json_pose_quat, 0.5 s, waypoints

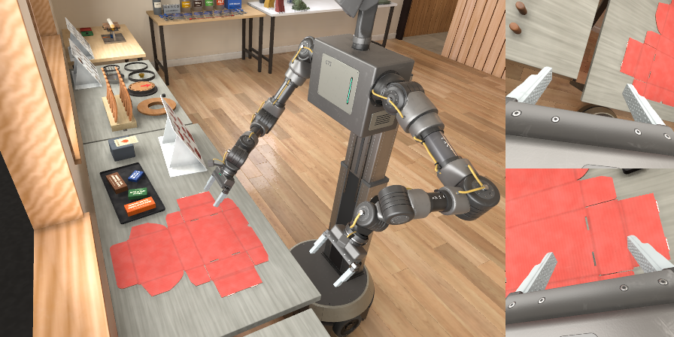R 598 -137 109, 57 -2 -82, -3 -100 0, 110. L 476 488 262, 50 -14 -86, 6 -98 19, 110. Base. Camera 1019 1047 1125, -38 -73 -57, -90 45 3
{"right": {"position": [0.598, -0.137, 0.109], "rotation": [0.004, 0.954, -0.014, 0.300], "gripper": 0.110}, "left": {"position": [0.476, 0.488, 0.262], "rotation": [0.084, 0.962, 0.052, 0.254], "gripper": 0.110}, "base": [0.000, 0.000, 0.000]}

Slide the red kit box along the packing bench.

{"right": {"position": [0.598, -0.138, 0.108]}, "left": {"position": [0.554, 0.351, 0.189], "rotation": [0.060, 0.951, 0.060, 0.298]}}
